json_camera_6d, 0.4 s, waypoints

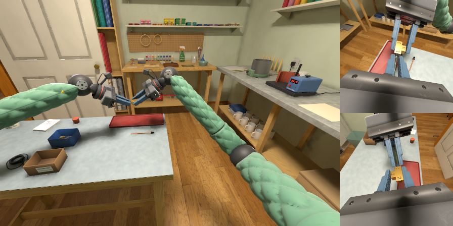R -172 -60 702, -81 56 13, -34 -65 68, 30. L -210 -53 698, 73 29 62, 34 63 -69, 10. Camera 463, 0 -87 -50
{"right": {"position": [-0.172, -0.060, 0.702], "rotation": [-0.470, -0.509, -0.721, -0.339, -0.650, 0.681], "gripper": 0.030}, "left": {"position": [-0.210, -0.053, 0.698], "rotation": [0.594, -0.717, -0.365, 0.339, 0.635, -0.694], "gripper": 0.010}}

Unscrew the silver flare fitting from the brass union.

{"right": {"position": [-0.169, -0.056, 0.701], "rotation": [-0.326, -0.135, -0.936, -0.243, -0.945, 0.221], "gripper": 0.001}, "left": {"position": [-0.208, -0.053, 0.699], "rotation": [0.389, -0.906, 0.167, 0.304, -0.045, -0.952], "gripper": 0.000}}
